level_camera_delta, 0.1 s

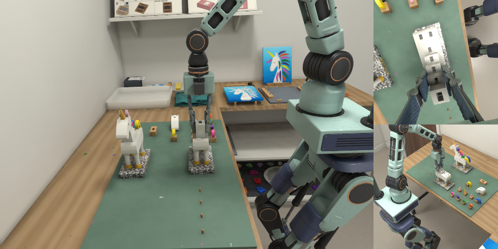R 29 374 794, 0 100 0, 100 0 -1, 29. Base. Camera 547, -2 42 91, 100 4 0

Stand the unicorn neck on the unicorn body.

R500500500500500501515
